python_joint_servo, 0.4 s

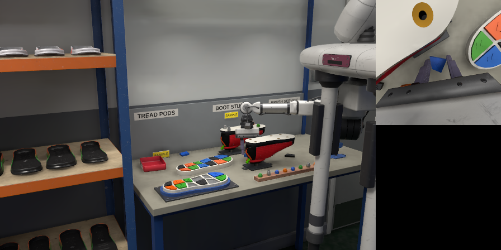R joints 24 89 -92 94 -77 92 -107, 684 221 51, -24 2 -97, 5 100 1, 39. Torso joints 624. Base. Camera -907 768 597, 96 -15 -23, -16 -99 -2
arm.servo_j([0.412, 1.553, -1.598, 1.640, -1.352, 1.605, -1.860])
arm.gripper.move(0.039)
torso.move(0.624)
base.move(0.000, 0.000, 0.000)

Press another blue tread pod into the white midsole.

arm.servo_j([0.469, 1.667, -1.433, 1.791, -1.338, 1.575, -1.820])
arm.gripper.move(0.029)
